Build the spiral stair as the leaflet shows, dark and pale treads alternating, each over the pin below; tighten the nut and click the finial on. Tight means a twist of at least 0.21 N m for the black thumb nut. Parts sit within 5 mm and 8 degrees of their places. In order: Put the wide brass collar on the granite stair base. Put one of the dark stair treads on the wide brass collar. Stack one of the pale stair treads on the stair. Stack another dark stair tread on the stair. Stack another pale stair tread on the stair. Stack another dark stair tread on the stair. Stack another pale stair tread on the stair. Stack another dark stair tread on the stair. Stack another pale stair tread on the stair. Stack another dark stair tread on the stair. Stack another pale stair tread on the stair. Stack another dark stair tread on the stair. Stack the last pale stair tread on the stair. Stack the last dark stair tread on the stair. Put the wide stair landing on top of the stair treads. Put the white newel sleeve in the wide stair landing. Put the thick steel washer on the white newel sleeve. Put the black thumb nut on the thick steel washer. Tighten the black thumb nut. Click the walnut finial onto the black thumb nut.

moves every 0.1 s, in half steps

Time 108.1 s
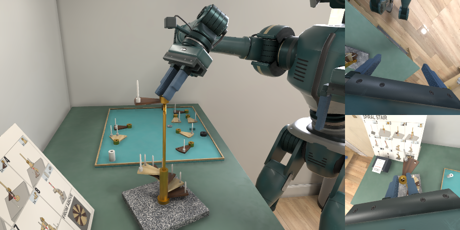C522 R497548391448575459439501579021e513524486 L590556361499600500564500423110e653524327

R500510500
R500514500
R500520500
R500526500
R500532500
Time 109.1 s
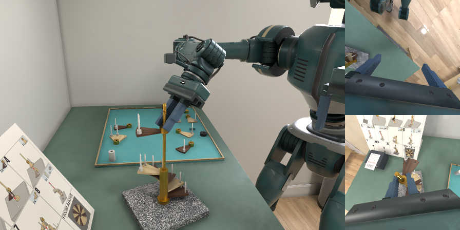C522 R497569391448575459439501579021e513534487 L591556361499600500564500423110e653524327

R497570500
R497558500e502522501
R497544500e501512498
R497532500
R497526500
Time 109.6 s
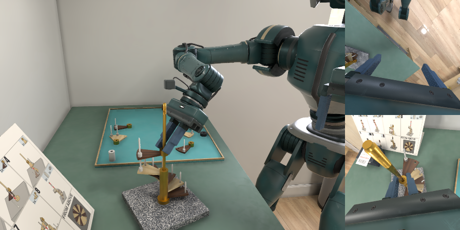C522 R497583391448575459439501579021e513540488 L591556361499600500564500423110e653524327

R497522500
R497522500
R497530500
R497538500
R497532500
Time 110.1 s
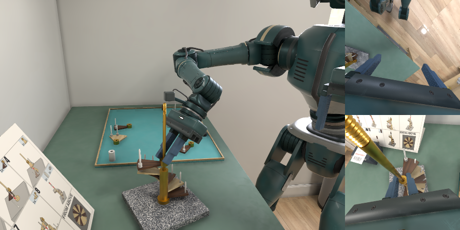C522 R497591391448575459439501579021e514544488 L591556361499600500564500423110e653524327

R497524500
R497514500
hold
hold
R497504500500500500514
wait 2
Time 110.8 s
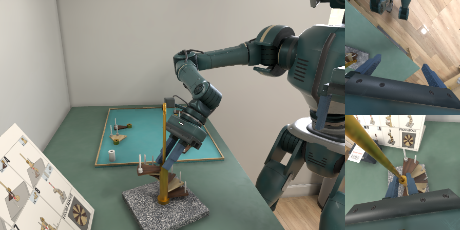C522 R497594391448574458439502579021e514546488 L591556361499600500564500423110e653524327

hold
hold
hold
hold
hold
hold
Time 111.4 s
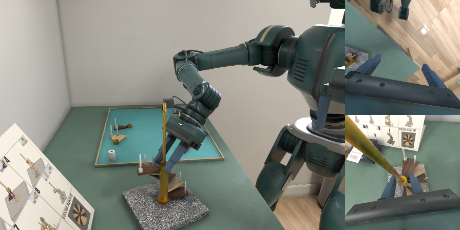C522 R497595391448574458439501579035e514546488 L590556361499600500564500423110e653524327

hold
R516476512500490500500
R532454525502480501500
R536444538503472500500
R535446548504466498500e500462577
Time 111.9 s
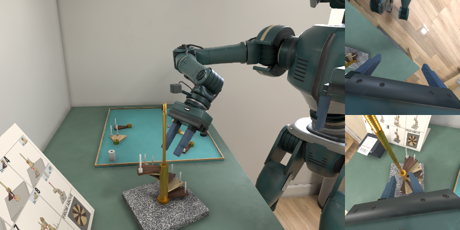C522 R503585398455575451427500568035e513542496 L590556361499600500564501423110e653524327

R523456559505464497500e508464583
R508470567507464495500e515470590
R491486574509466492500
R479498580512466492500
R468506583514466493500
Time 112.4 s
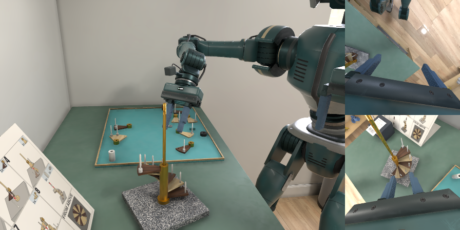C522 R502580417476581446409500541035e518535520 L590556361499600500564501423110e653524327

R463512587515468495500
R463516589514468496500
R464518591514466496500
R470518593513466498500
R476520595508464499500
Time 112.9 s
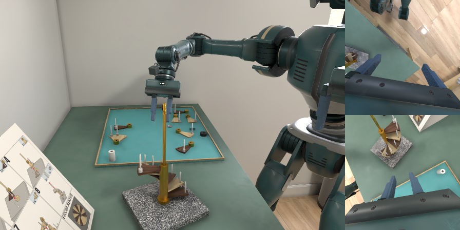C522 R493584442495588452401500511035e526534536 L590556361499600500564501423110e653524327

R482522598506464500500
R488524600503464500500
R493524600499464502500
R497526598497464500500
R505528599494464498500
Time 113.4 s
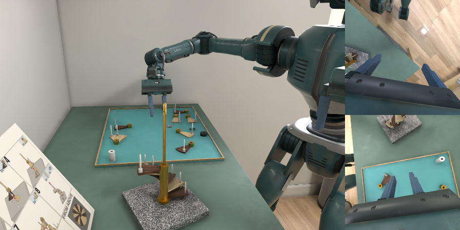C522 R491591470511587453403500477035e536533548 L590556361499600500564501423110e653524327

R507528599491466498500
R510526598491466498500
R513528598490466497500
R517530597490466494500
R519530598490466494500
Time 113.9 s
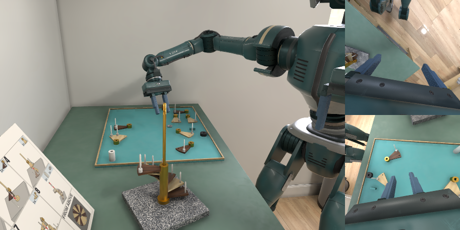C522 R494598497530581451414500448035e543532553 L590556361499600500564500423110e653524327

R521528595488466492500
R521528592488468492500
R517524578491472492500
R514520560492478493500
R510512532
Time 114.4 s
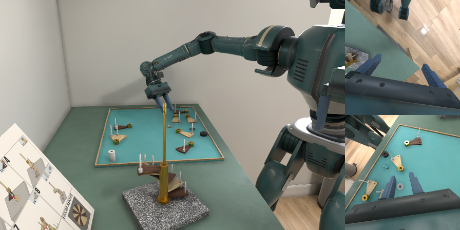C522 R499605518547574452429499429035e541533552 L590556361499600500564500423110e653524327

R504504511501496498500
hold
hold
hold
hold
R513520488
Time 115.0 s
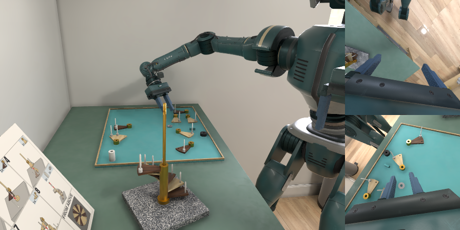C522 R499605518548574453430500428035e541533552 L590556361499600500564500423110e653524327

R526542475
R536554468
R537556466
R533550471
R524538476
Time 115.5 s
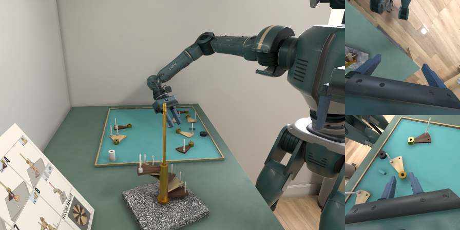C522 R509619510548574453430500428035e541534551 L590556361499600500564500423110e653524327

R517528483
R512518489
R507510495
hold
hold
hold
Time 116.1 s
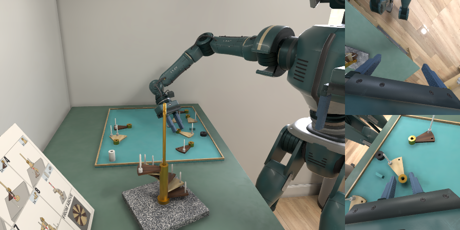C522 R511622508548574453430500428035e540534551 L590556361499600500564500423110e653524327

R498500499500500500464
hold
hold
hold
hold
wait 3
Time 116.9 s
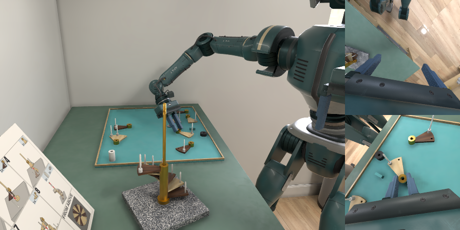C522 R511622508548574453430500428022e540534551 L590556361499600500564500423110e653524327

R500468500
R500434497
R493414484500504500500
R482410463500508500500
R470422440498514499500
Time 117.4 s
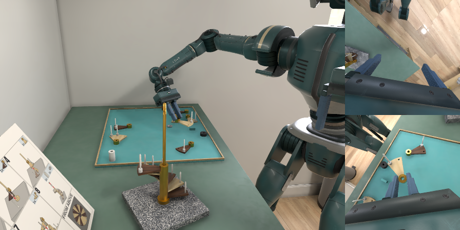C522 R509606504546575452428500431022e545530555 L590556361499600500564500423110e653524327

R463436421498518499500
R459440412498518499500
R458442414500518500500
R459442412500520500500
R461442414499524502500
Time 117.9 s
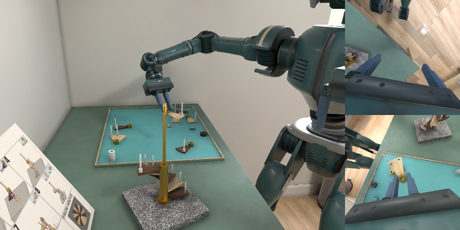C522 R498589481538575445417501444022e539533550 L590556361499600500564500423110e653524327

R466440413499530502500
R472440416498534499500
R480444422498536499500
R486450430500538500500
R492454435499538502500
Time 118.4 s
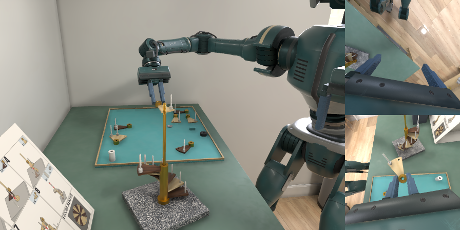C522 R491574458518575436404500473022e535533546 L590556361499600500564500423110e653524327

R494458442499538502500
R497460448498538499500
R500464450498538499500
R504466453500538500500
R505466457500540500500
